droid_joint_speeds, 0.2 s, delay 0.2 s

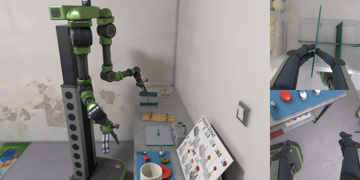R joints 55 -17 109 32 -100 38, 321 -438 918, 32 -28 -91, -16 -96 24, 126, tips 0 -75 146, 12 74 147, -12 74 147. L joints 58 -8 99 41 -103 38, 358 466 913, 40 15 -90, 20 -98 -7, 0, tips 0 8 144, 12 -6 146, -12 -6 146. Torso joints 786. Base. Camera 693 -1421 1672, -21 91 -36, 98 22 -1

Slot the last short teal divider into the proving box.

[0.00, 0.00, 0.00, 0.00, 0.00, 0.00, 0.00, 0.000, 0.000, 0.000, 0.000, 0.000, 0.000, 0.000, 0.000, 0.000, -0.01, 0.00, 0.00, 0.00, 0.01, 0.00, 1.00, 0.000, 0.000, 0.000, 0.000, 0.000, 0.000, 0.000, 0.000, 0.000, 0.000, 0.000, 0.000, 0.00]
